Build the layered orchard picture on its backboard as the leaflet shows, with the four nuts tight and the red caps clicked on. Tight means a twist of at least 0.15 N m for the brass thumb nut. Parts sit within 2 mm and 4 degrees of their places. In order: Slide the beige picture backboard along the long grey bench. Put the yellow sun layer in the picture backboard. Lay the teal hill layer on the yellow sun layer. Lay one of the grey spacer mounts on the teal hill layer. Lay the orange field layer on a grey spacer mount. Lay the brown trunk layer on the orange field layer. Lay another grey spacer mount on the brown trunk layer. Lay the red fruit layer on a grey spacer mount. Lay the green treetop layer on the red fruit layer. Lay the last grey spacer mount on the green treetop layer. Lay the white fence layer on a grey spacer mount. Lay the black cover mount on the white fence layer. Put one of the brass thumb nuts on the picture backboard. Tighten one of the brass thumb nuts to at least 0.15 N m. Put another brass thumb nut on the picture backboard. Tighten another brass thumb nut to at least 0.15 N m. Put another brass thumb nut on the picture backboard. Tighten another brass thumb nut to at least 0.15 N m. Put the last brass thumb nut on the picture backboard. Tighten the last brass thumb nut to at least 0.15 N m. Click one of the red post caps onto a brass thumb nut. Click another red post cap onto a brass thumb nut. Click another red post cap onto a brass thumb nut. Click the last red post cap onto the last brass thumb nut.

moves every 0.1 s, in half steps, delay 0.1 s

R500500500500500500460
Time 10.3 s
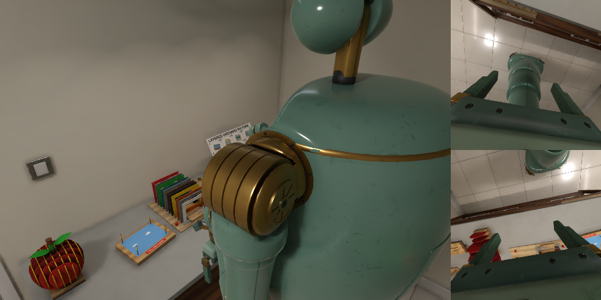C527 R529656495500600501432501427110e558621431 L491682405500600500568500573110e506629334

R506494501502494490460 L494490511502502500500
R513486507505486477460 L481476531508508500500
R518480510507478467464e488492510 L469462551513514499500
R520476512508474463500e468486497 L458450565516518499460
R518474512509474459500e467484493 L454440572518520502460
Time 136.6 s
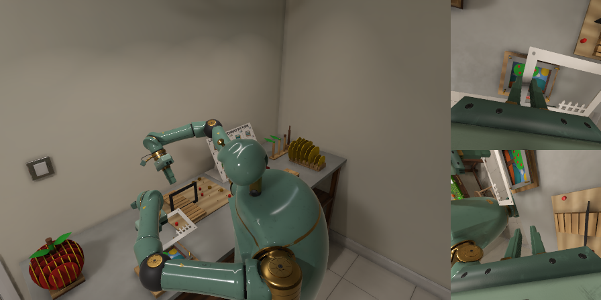C527 R434673521540583461444556561019e485619552 L420699450490599513572498570017e451649375

R508522567525496526500e551526529 L481572453481500486500
R508522567525498526500e552530527 L488568469485500493500
R509522565525498526500e552530523 L496548489
R509522563525496526500e551526519 L500528498
R507522563525496526500e555508512 L500512500500500500500
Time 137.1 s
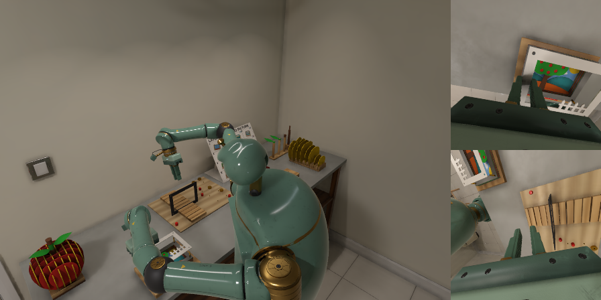C527 R436679538520596480433528569019e496625558 L417715441500600500572501569017e452656378

R506532559526498524500e552498507
R507548553522498521500
R505552536513498515500
R503542517507500506500
R502526502
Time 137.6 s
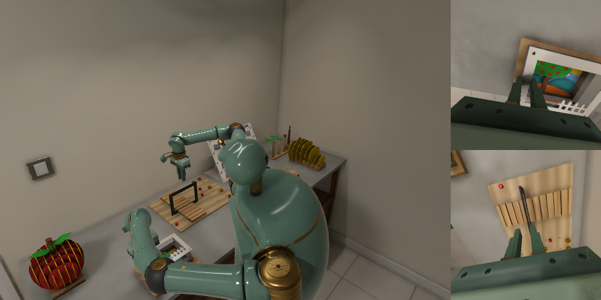C527 R437690553500600499429501570019e508627560 L417716441500600500572501569017e453657378

R500512498
hold
R502500500
hold
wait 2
R502516500500500502497 L500504498
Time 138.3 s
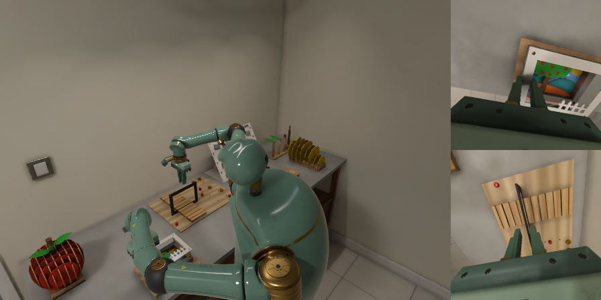C527 R437694553500600500429500571019e508627561 L416716441500600500572501569017e453657378

R502534500 L500510498
R500540500500500500500 L500512500
R500538500 L500510500
R502534500 L500508500
R502526500 L502508500
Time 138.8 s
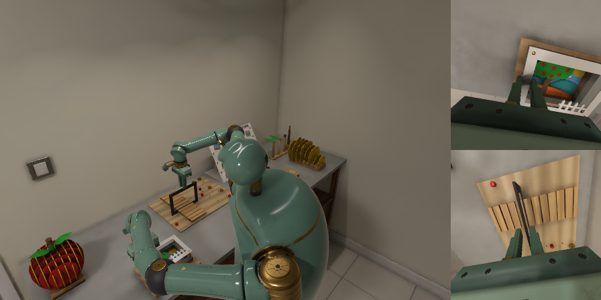C527 R437702553500600500429500571016e507630561 L416719441500600500572501569017e453658379

R500516500 L502508500
R500506500 L500508500
hold
hold
R502498500500500500485
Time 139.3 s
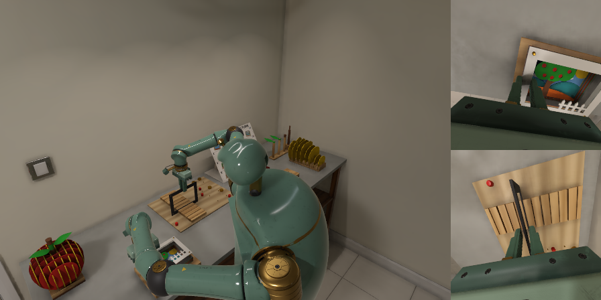C527 R437706553500600500429500571016e506631561 L416721441500600500572501569017e453660379

hold
hold
hold
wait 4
R500480498 L502510498
R500458498 L502522498498500502500
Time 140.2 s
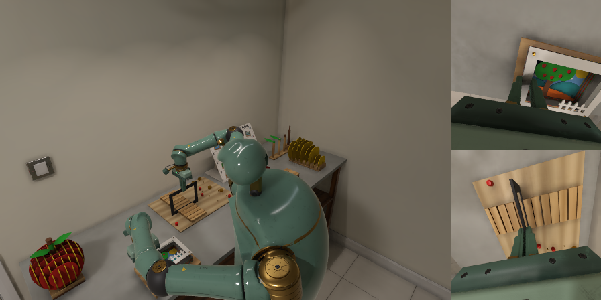C527 R437706554500600500429500571003e506631561 L416721441500600500572501569017e453660379

R500438498 L502522498
R502424500 L502516500500500500511
R502410500e511478494 L500510500
R500400498
R500396500
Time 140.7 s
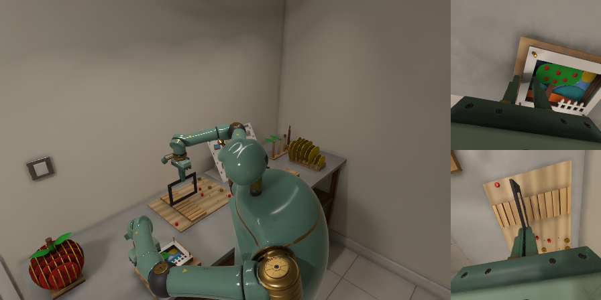C527 R437688553500600500429499571003e509625560 L416726441499600499572501569028e454662380

R501400496498500498500 L502494500
R503418476491500492500 L502476500
R504444454485502485500 L502454502502500500500
R501476437480502477500 L504432509505500503500
R501502427477502475500 L512416519509500508500
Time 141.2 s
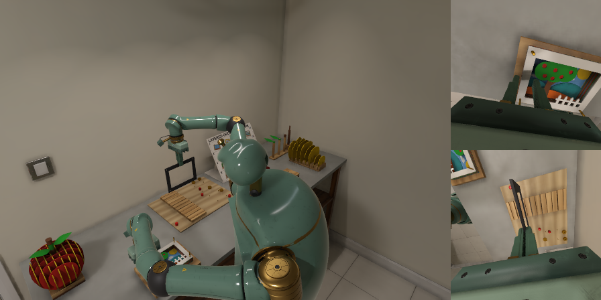C527 R438665548506600495430508571003e506615556 L417721441499600499572501570028e453660379

R502512425475502474500 L522416533516498512500
R503512425473502474500 L531420545523500515500
R504512423473502474500 L532422550525500517500
R502512423474504476500 L532422552525500519500
R502510425475504474500 L534422552525500517500
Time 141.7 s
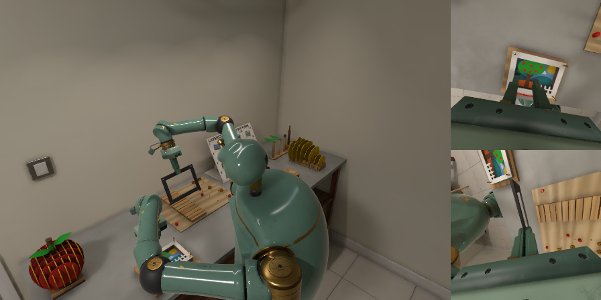C527 R438667528530591473437541566003e493614553 L423698451486598516572499570028e451649373

R501508427473504474500e453514490 L534420550527500518500
R500508424475504474500e455516489 L533424548525500517500e502482500
R502510425475504474500 L531430545523500517500
R501510427475504474500 L523448536518500512500
R498506430474504476500 L514466521513500507500
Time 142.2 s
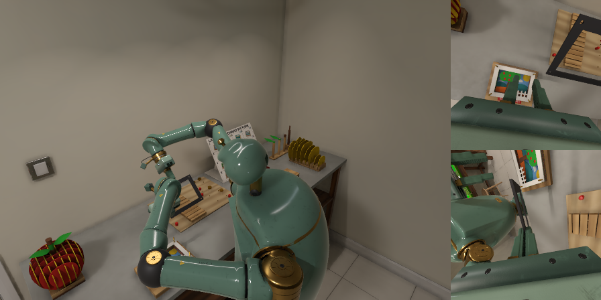C527 R438670505552570451455572553003e477618548 L432676466469587539572495569028e452641373

R498506442479502481500 L506482509
R501504457485502485500 L504492503502502502500
R501502476491502492500
R500500492496502497500
R500500498
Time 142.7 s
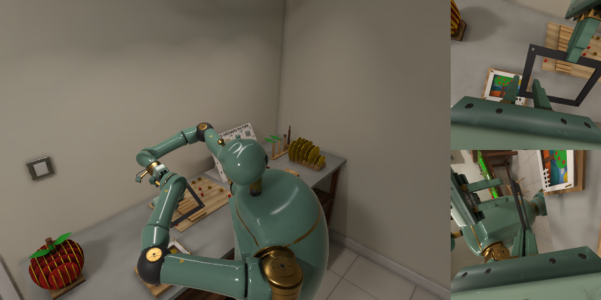C527 R438671493561554442466584543003e471619545 L434673468467584542573494569028e452640373

hold
hold
hold
L494510507
L489520512
L491524514
